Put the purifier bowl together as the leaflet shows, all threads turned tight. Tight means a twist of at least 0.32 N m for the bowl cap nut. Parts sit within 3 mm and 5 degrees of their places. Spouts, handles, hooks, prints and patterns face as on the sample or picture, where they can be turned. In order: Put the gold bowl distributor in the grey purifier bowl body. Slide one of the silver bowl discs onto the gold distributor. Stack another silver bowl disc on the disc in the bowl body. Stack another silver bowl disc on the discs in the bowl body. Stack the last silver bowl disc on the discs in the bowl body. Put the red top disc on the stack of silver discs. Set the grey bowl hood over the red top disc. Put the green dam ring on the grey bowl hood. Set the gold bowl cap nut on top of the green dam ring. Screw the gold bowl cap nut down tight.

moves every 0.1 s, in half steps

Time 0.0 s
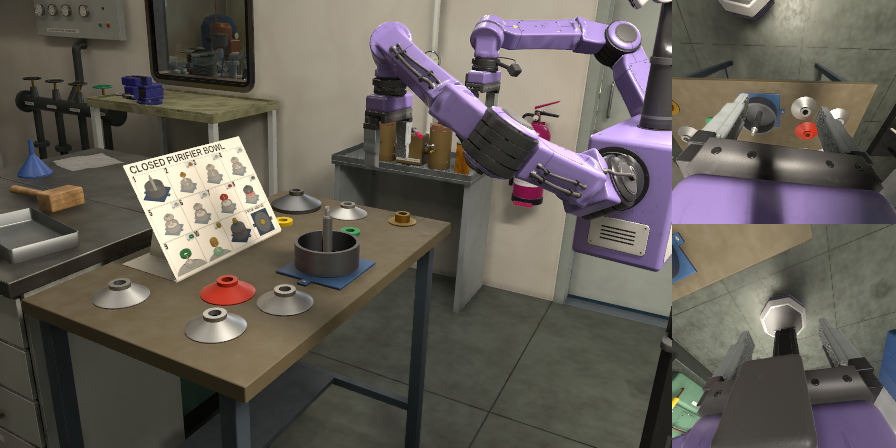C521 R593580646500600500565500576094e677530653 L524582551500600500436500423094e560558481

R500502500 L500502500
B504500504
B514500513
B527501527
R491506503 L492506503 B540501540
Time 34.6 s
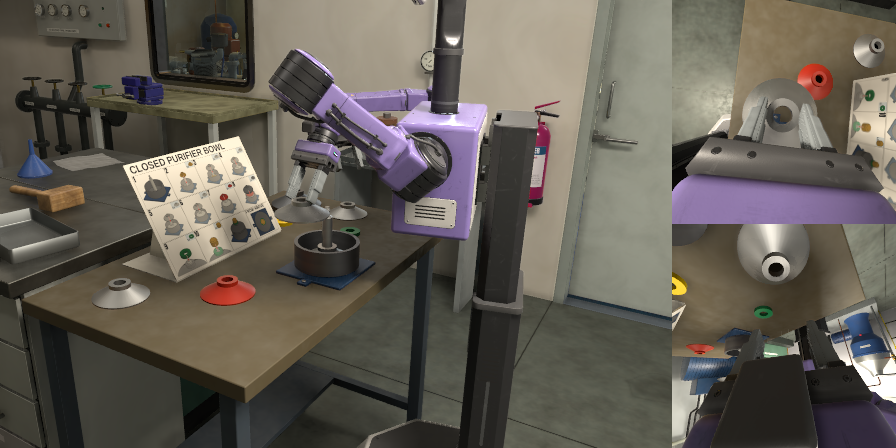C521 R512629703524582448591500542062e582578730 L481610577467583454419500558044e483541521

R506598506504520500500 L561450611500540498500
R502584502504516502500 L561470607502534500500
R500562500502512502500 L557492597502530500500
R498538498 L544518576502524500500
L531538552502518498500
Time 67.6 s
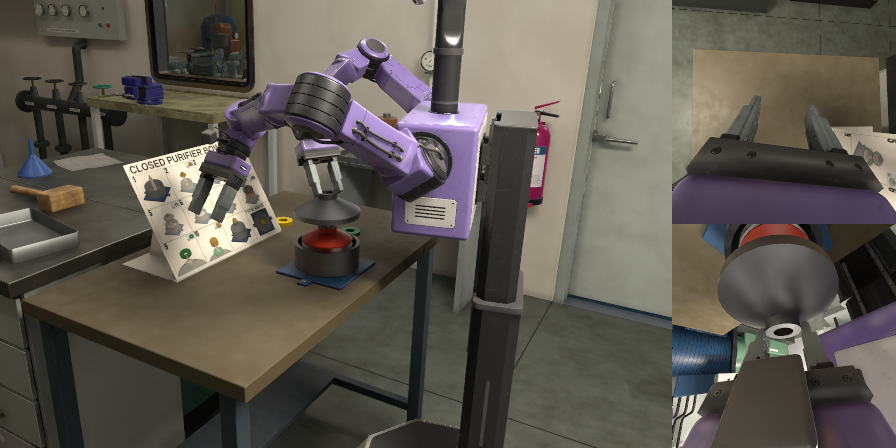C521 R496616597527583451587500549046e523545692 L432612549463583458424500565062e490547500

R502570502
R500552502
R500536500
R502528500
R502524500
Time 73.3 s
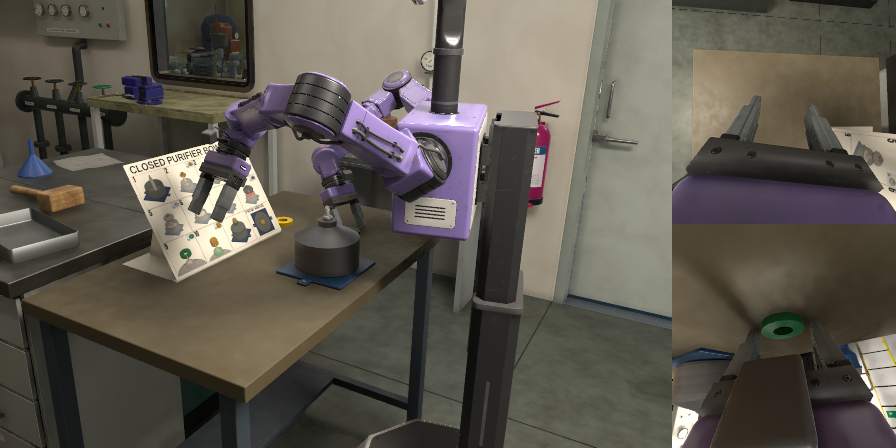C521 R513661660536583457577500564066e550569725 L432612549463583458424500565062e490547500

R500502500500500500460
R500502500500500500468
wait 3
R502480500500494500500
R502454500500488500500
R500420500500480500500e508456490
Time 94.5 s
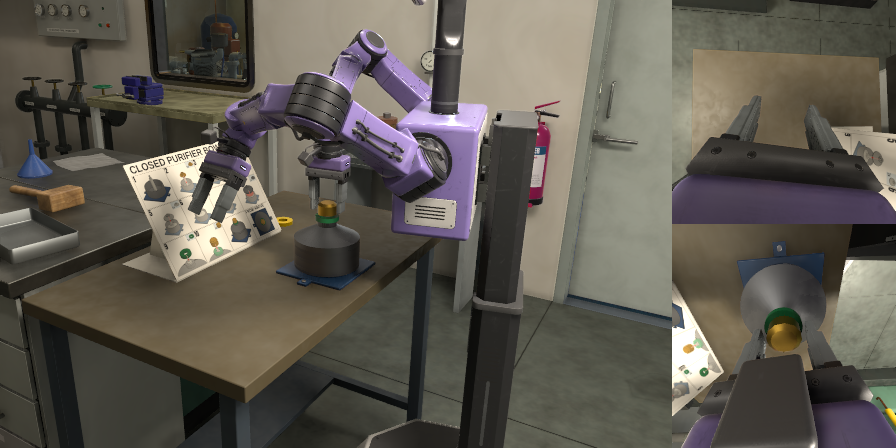C521 R495625599500600500594500467057e519538673 L432612549463583458424500565062e490548500

R500502500500356500500
R502502500500354500500
R500502500500354500500e492512508
R500504500500354500500
R500502500500356500500
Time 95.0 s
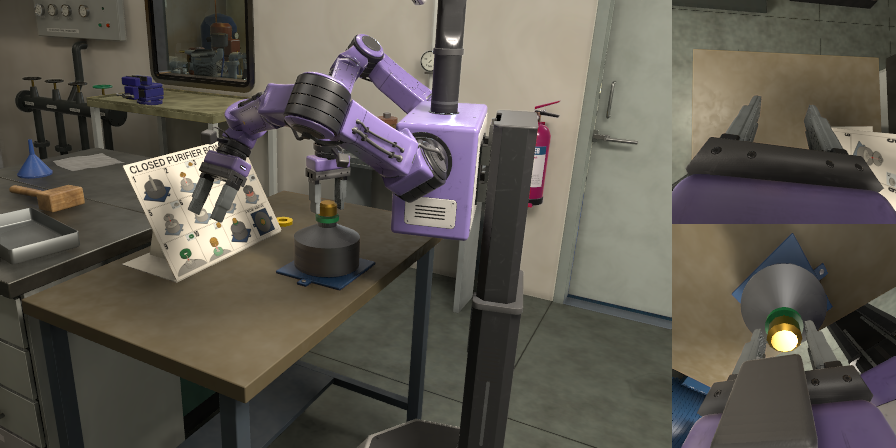C521 R495625599500600500585500553057e517541675 L432612549463583458424500565062e490547500

R500502500500356500500
R500502500500356500500
R500502500500356500500e496508504
R500502500500354500500
R500502500500354500500
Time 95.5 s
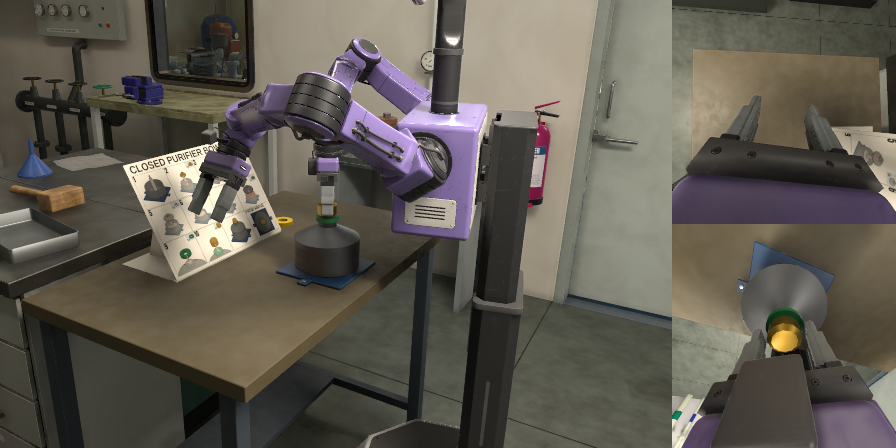C521 R495625599500600500503500600057e516544676 L432612549463583458424500565062e490547500

R500502500500362500500
R500502500500400500500
R500502500500442500500
hold
hold
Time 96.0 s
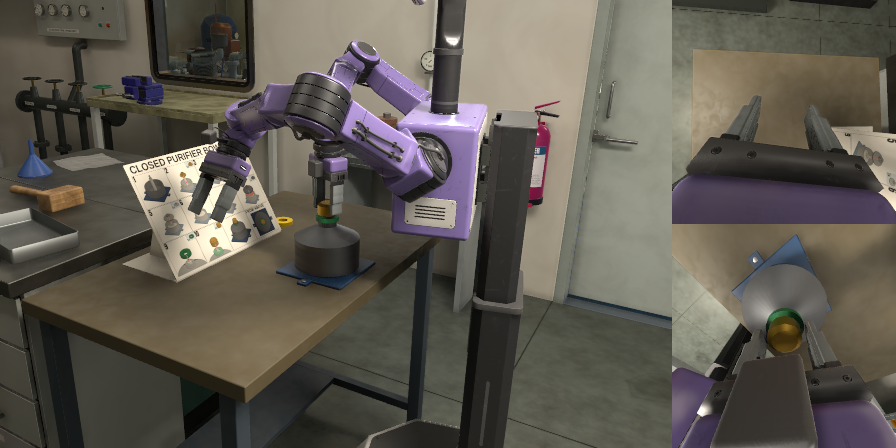C521 R495625599500600500442500582057e515545677 L432612549463583458424500565062e490547500

hold
hold
R502502500500546500467
R502502502500590500500e506488494
R500502500500628500500
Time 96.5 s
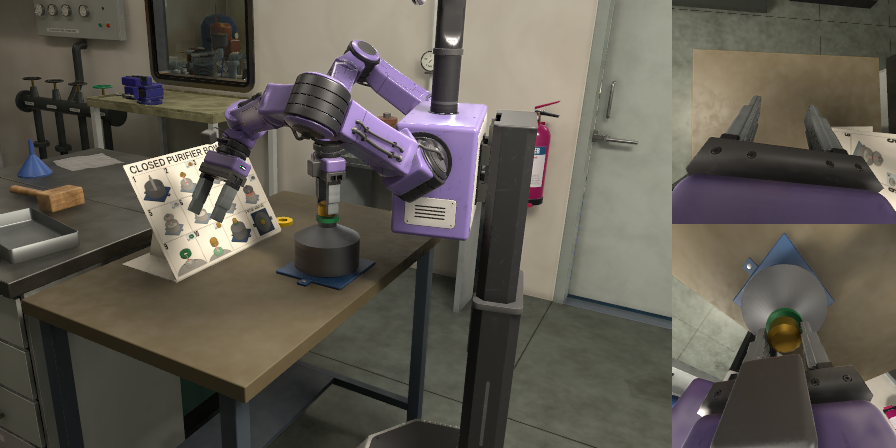C521 R495625599500600500458500591046e515545677 L432612549463583458424500565062e490547500

R502502500500642500500
R502502500500648500500
R502502500500648500500
R502502500500650500500e508486492
R502502500500650498500
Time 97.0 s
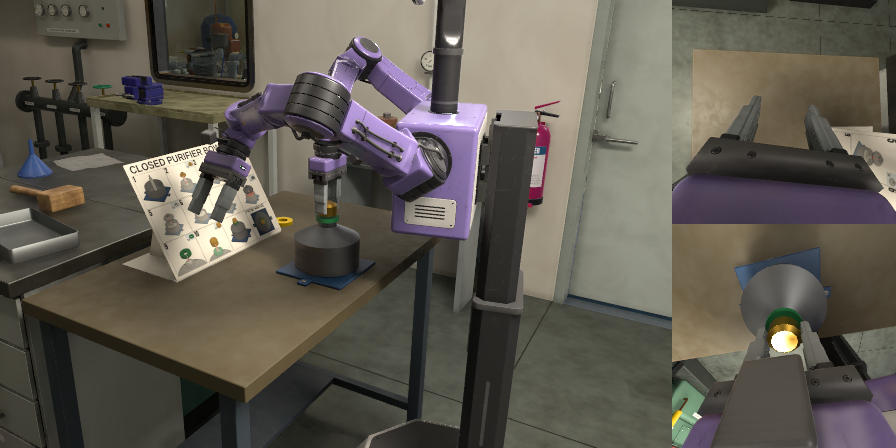C521 R495625599500600500561500579046e516543676 L432612549463583458424500565062e490547500

R502502500500650498500
R502502498500650498500e510484491
R502502498500650498500
R500502498500650498500
R500502498500650498500
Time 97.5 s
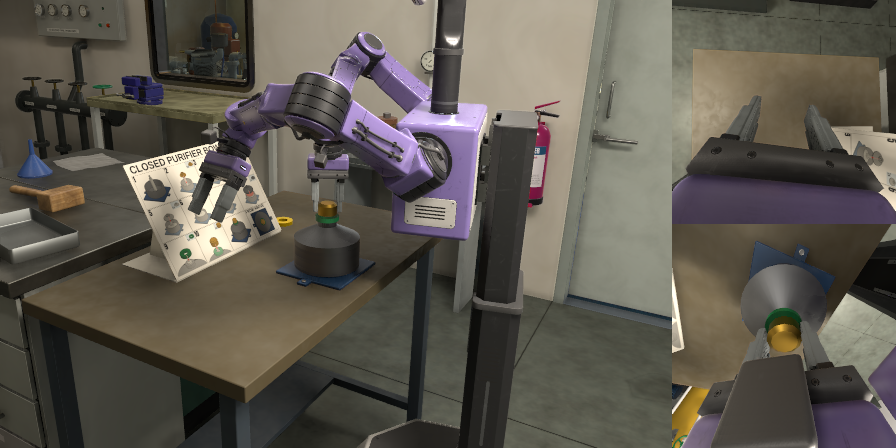C521 R495625599500600500600500499046e518540674 L432612549463583458424500565062e490547500

R500502498500650500500e513480489
R500502498500650500500
R500502498500650500500
R500502498500650500500e517478485
R500502498500650500500
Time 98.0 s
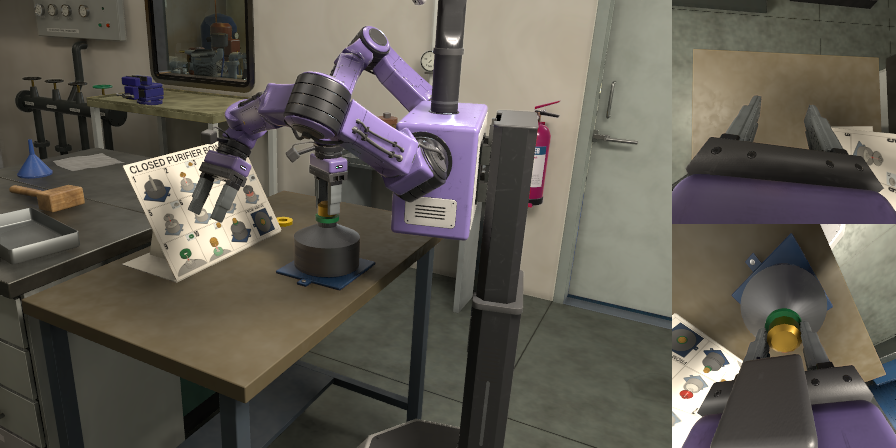C521 R495625599500600500542500409046e521536671 L432612549463583458424500565062e490547500

R500502500500650500500e521474481
R500502500500650500500
R500502500500648500500
R500502500500648500500e525472475
R500502500500650500500
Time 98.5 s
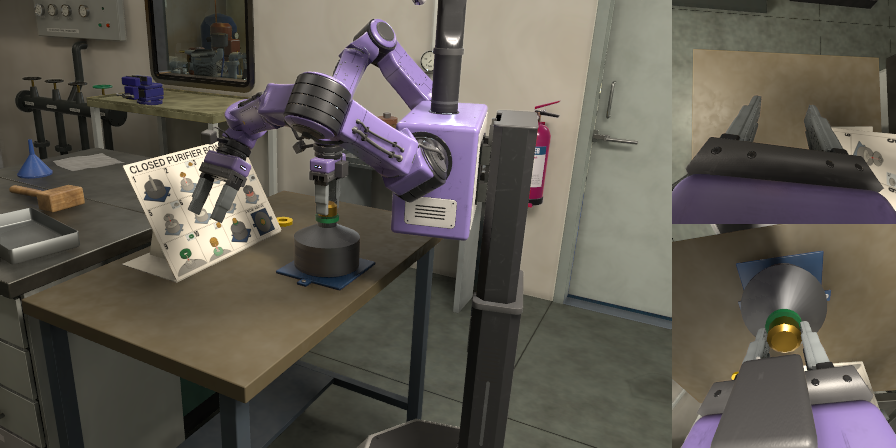C521 R495625599500600500445500416046e525531667 L432612549463583458424500565062e490547500

R500502500500650500500
R500502500500650500500e532472468
R500502500500650500500
R500502500500650500500
R500502500500642500500
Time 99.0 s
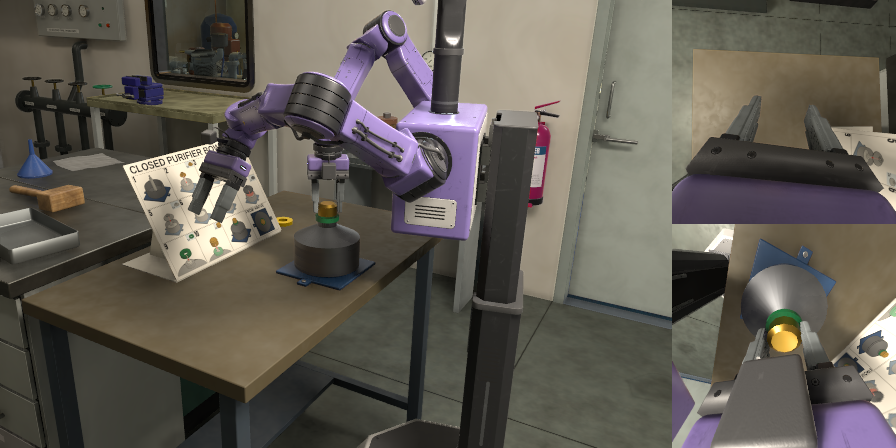C521 R495625599500600500400500503046e531526661 L432612549463583458424500565062e490547500

R500502500500604500500
R500502500500560500500
hold
hold
hold
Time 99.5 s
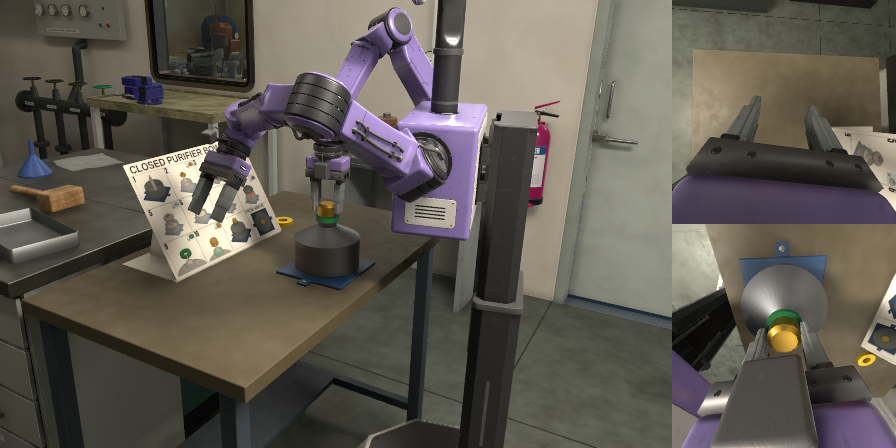C521 R495625599500600500408500538046e534524657 L432612549463583458424500565062e490547500

hold
R502502500500454500512e494504510
R502502500500410500500
R500502500500372500500
R500502502500358500500
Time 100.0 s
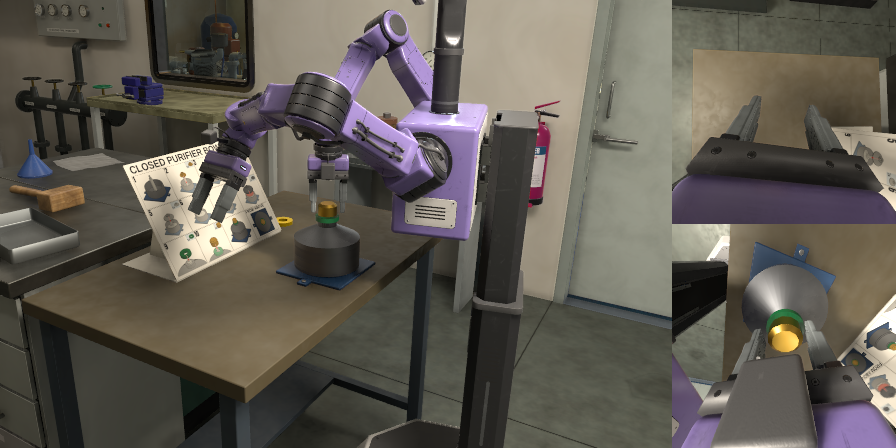C521 R495625599500600500400500493058e531525660 L432612549463583458424500565062e490547500

R498502502500354500500e468526536
R500502500500352502500
R500502500500350502500
R500502500500350502500
R500502500500350500500e477526525
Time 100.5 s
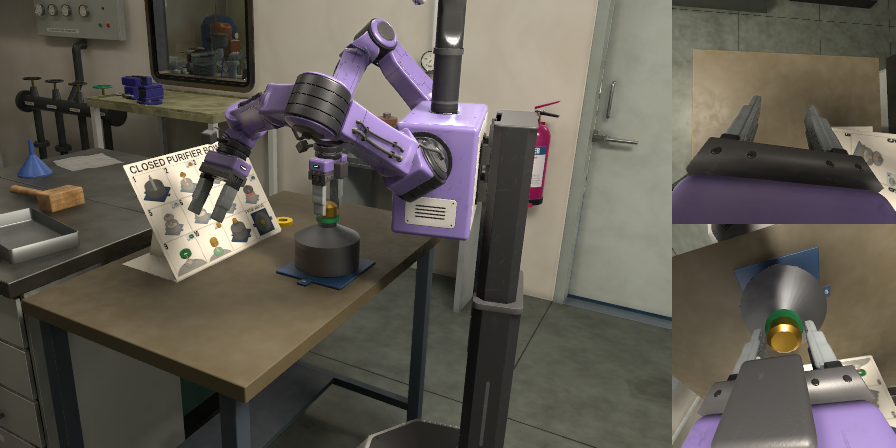C521 R495625599500600500454500411058e525531667 L432612549463583458424500565062e490547500

R500502500500352500500
R500502500500352500500
R500502500500350500500
R500502500500350500500e485520517
R500502500500350500500
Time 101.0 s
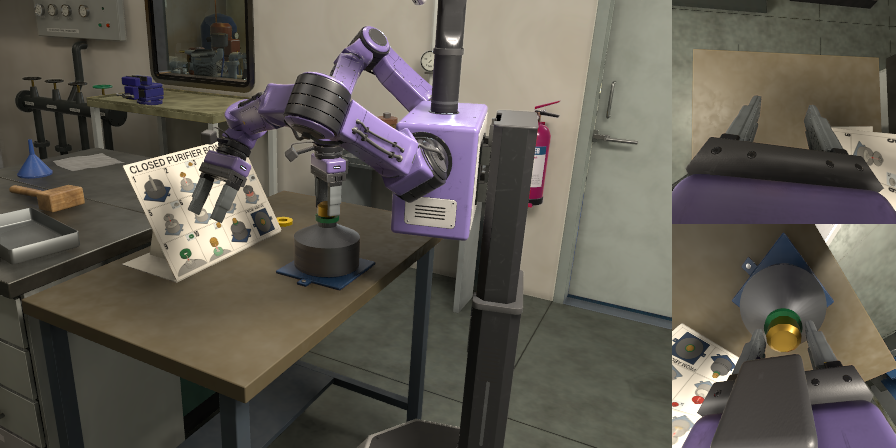C521 R495625599500600500551500414058e521536671 L432612549463583458424500565062e490547500

R500502500500350500500
R500502500500350500500
R500502500500350500500e489516511
R500502500498350500500
R500502500498350500500
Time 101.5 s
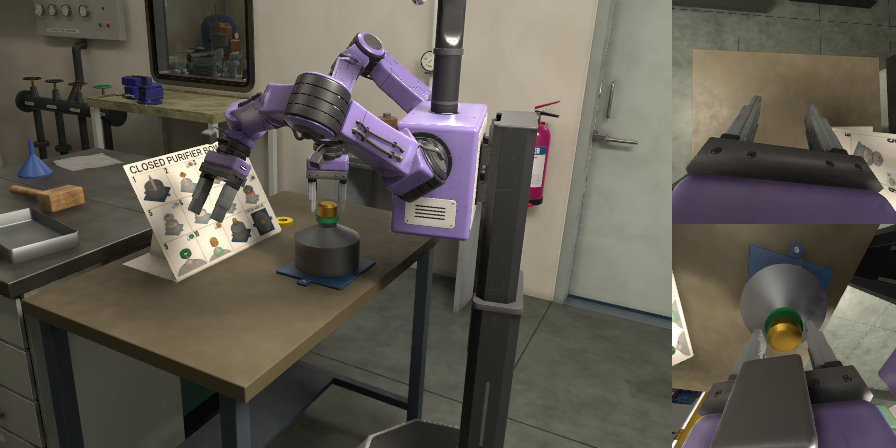C521 R495625599500600500600500499058e518540674 L432612549463583458424500565062e490547500

R502502500500352500500
R500502500500352500500e494510506
R500502500500350500500
R500502500500350500500
R500502500500350500500
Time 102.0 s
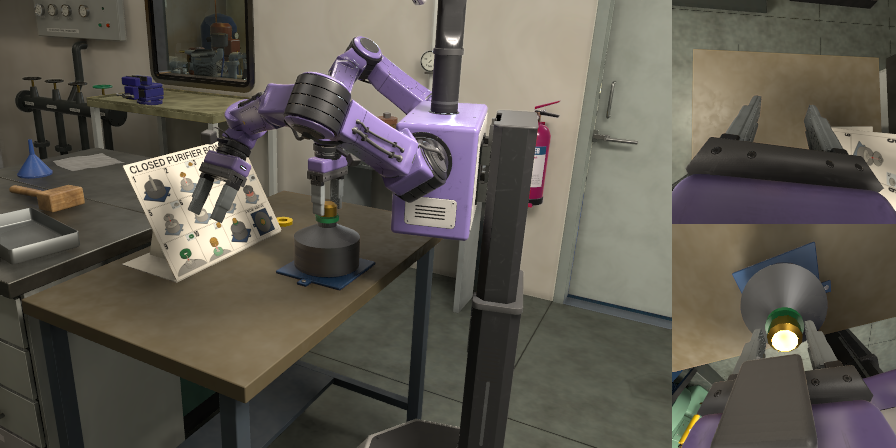C521 R495625599500600500561500579058e516543675 L432612549463583458424500565062e490547500

R500502500500350500500
R500502502500350500500e496506504
R500502500500350500500
R502502500500358500500
R502502500500396500500
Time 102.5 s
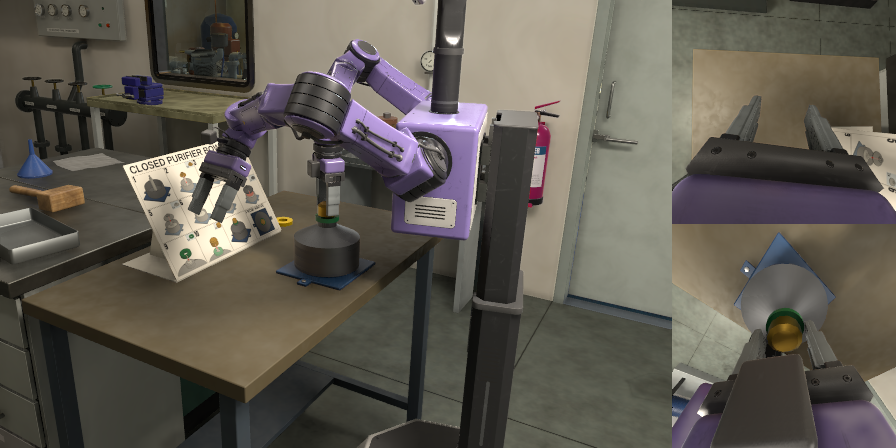C521 R495625599500600500457500590058e515545676 L432612549463583458424500565062e490547500

R500502500500440500500
hold
R500502500
hold
hold
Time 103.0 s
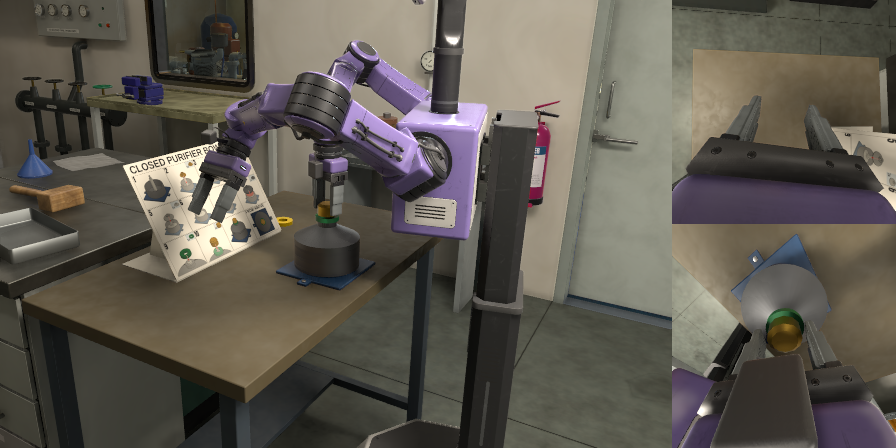C521 R495625599500600500442500581058e515545677 L432612549463583458424500565062e490547500

R500502500500546500467
R500502500500590500500
R502502500500628500500e506490496
R502502500500642500500
R502502500500648500500
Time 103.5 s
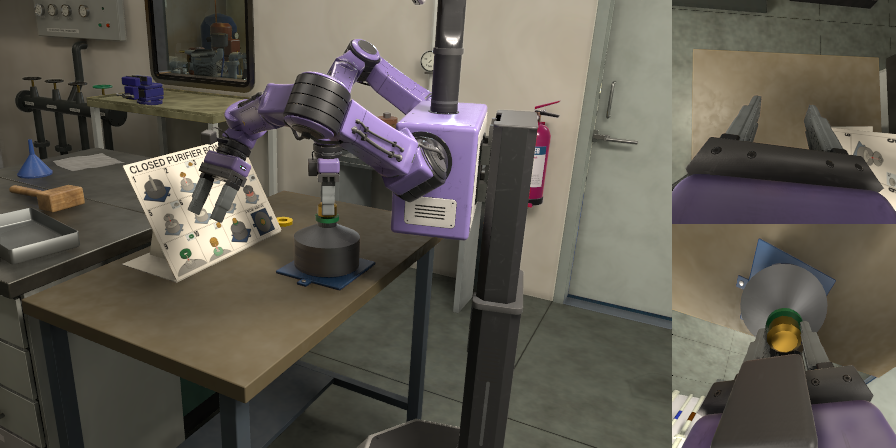C521 R495625599500600500505500600045e515544676 L432612549463583458424500565062e490547500

R502502500500648500500e508486494
R502502500500650500500
R502502500500650500500
R502502500500650500500
R502502500500650500500e510484491
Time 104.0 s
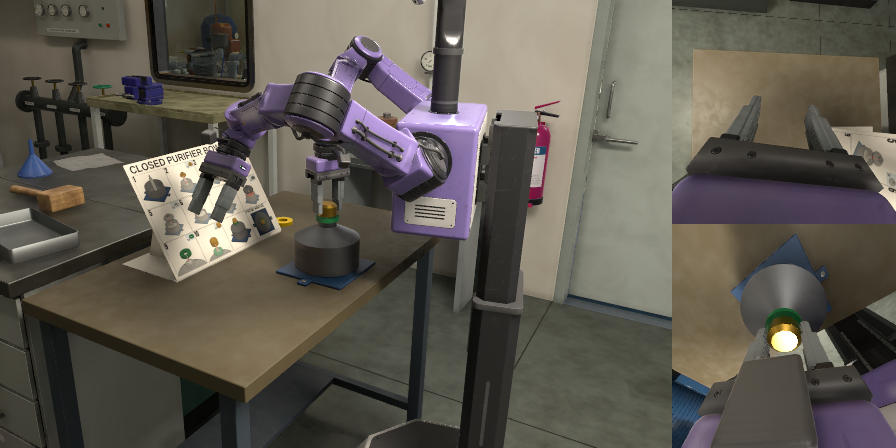C521 R495625599500600500588500548045e517542675 L432612549463583458424500565062e490547500

R500502498500650500500
R500502498500650500500
R500502498500650500500
R500502498500650500500e513480487
R500502498500650500500
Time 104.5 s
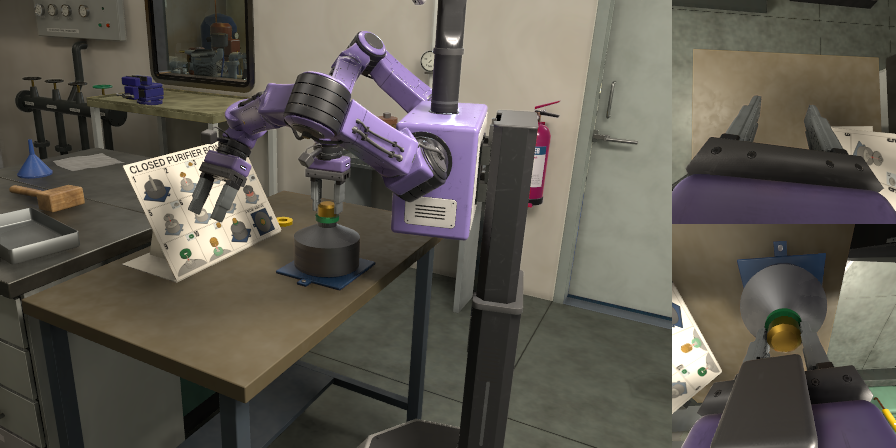C521 R495625599500600500591500459045e519539673 L432612549463583458424500565062e490547500

R500502498500648498500
R500502500500648498500e517478485
R500502500500650498500
R500502500500650498500
R500502500500650500500
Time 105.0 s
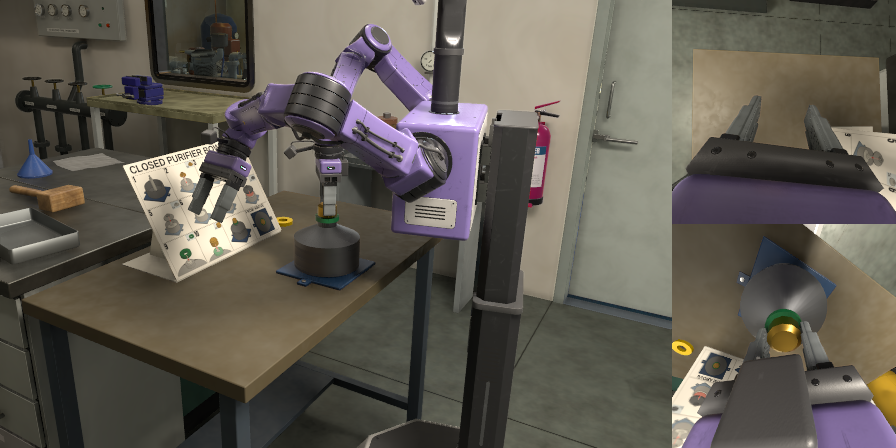C521 R495625599500600500503500400045e522535670 L432612549463583458424500565062e490547500

R500502500500650500500e521476479
R500502500500650500500
R500502500500650500500
R500502500500650500500e527472471
R500502500500650500500
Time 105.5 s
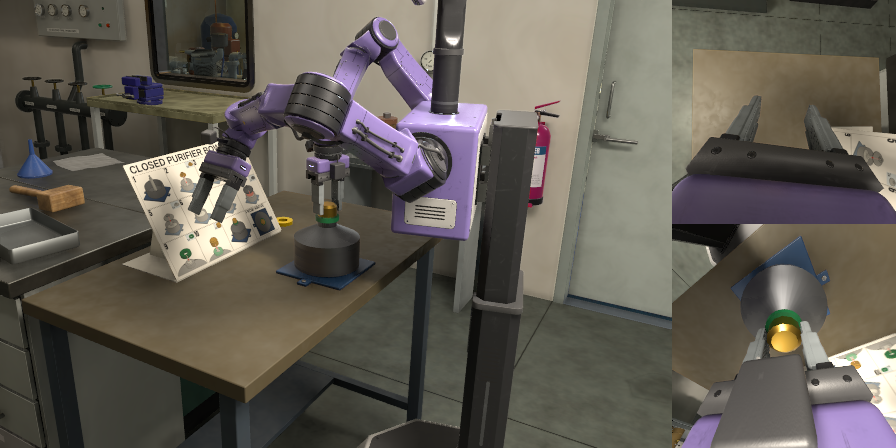C521 R495625599500600500416500445045e526530666 L432612549463583458424500565062e490547500

R500502500500650500500
R500502500502650500500e534470460
R500502500502642500500
R500502500502604500500
R500502500500560500500
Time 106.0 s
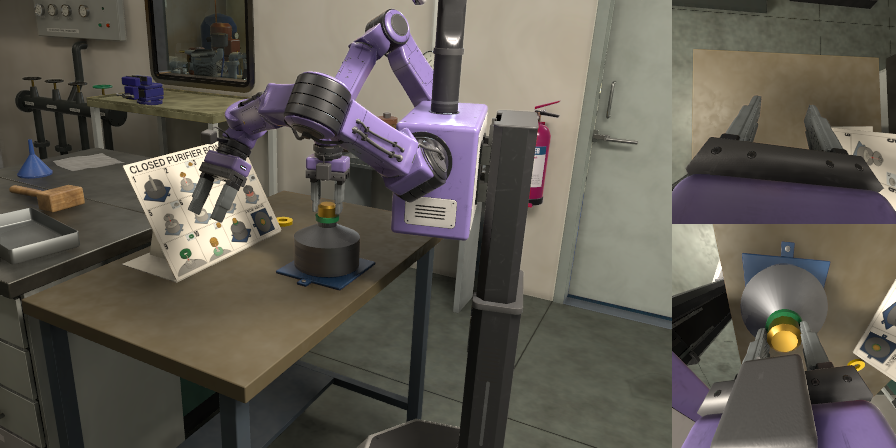C521 R495625599500600500405500532045e532525659 L432612549463583458424500565062e490547500

hold
hold
hold
hold
R500502500500454500512
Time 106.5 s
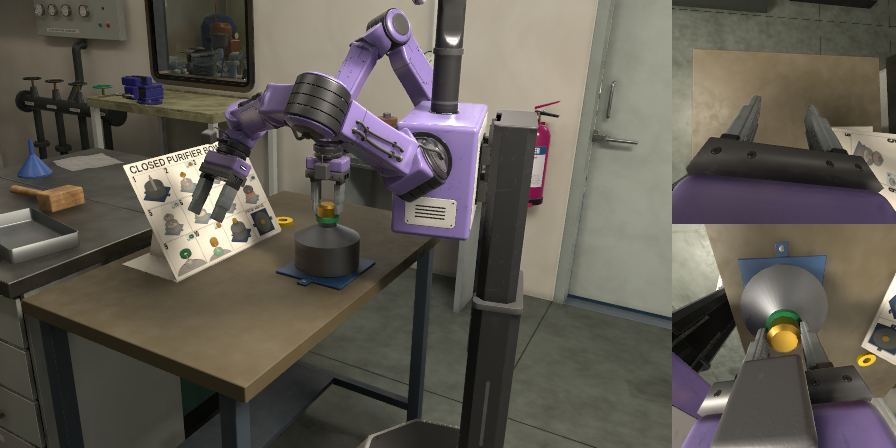C521 R495625599500600500408500538045e533524658 L432612549463583458424500565062e490547500

R502502500500410500500
R500502500500372500500e472522533
R500502502500358500500
R500502502500354500500
R500502500500352500500
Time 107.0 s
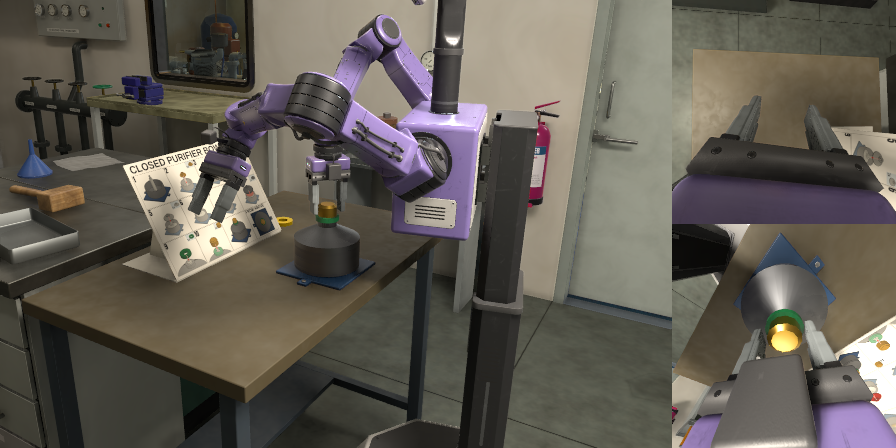C521 R495625599500600500411500454057e528529664 L432612549463583458424500565062e490547500

R500502500500350502500e475526529
R500502500500350500500
R500502500500350500500
R500502500500352500500e481522521
R500502500500352500500
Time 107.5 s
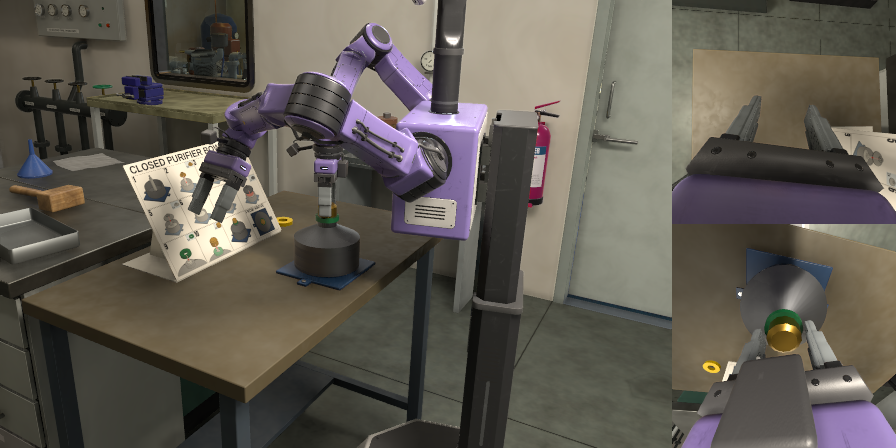C521 R495625599500600500493500400057e522534669 L432612549463583458424500565062e490547500

R500502500500350500500
R500502500498350500500
R500502500498350500500e487518515
R500504500498350500500
R500502500500350502500
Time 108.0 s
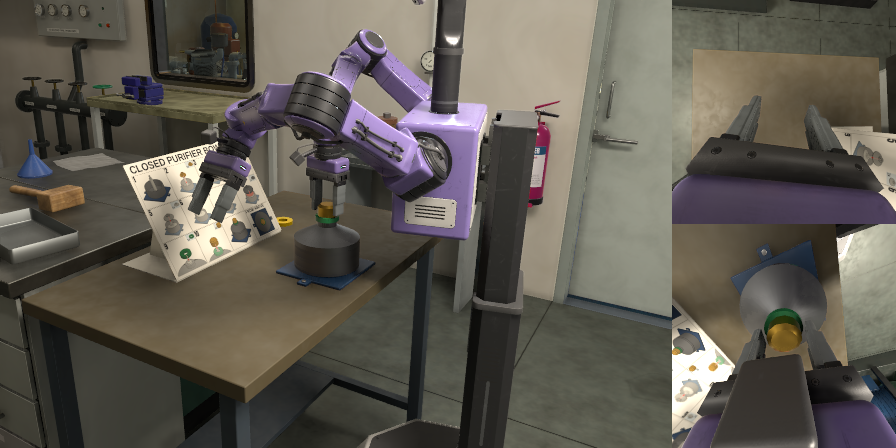C521 R495625599500600500581500442057e519538673 L432612549463583458424500565062e490547500

R502502500500350500500
R500502500500350500500
R500502500500350500500e494514510
R500502500500350500500
R500502500500352500500
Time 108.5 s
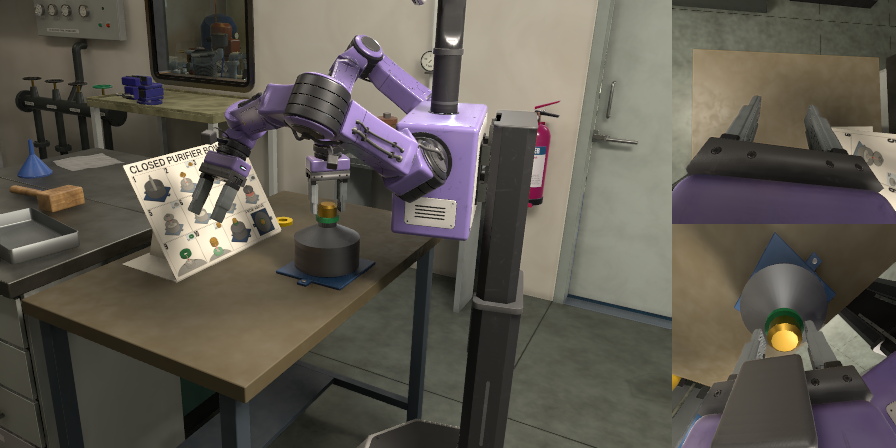C521 R495625599500600500592500539057e517542675 L432612549463583458424500565062e490547500

R502502500500352500500
R500502500500350500500e494508508
R500502500500350500500
R500502500500350500500
R500502500500350500500
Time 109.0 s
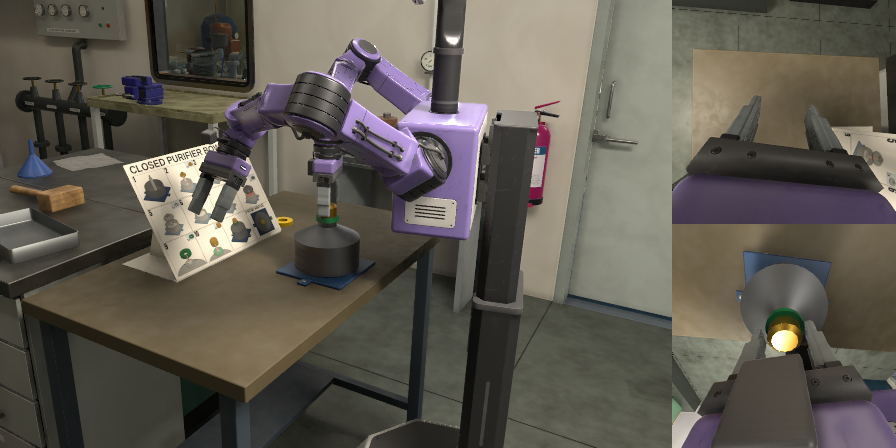C521 R495625599500600500515500599057e516544676 L432612549463583458424500565062e490547500

R500502500500350500500
R500502500500358500500e498506504
R500502500500396500500
R500502500500440500500
hold
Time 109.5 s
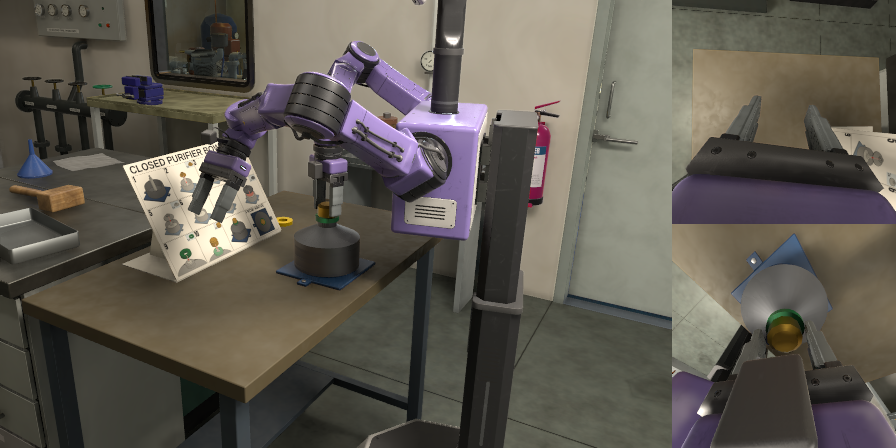C521 R495625599500600500445500584057e515546677 L432612549463583458424500565062e490547500

hold
hold
hold
R502502502500546500467
R502502500500590500500
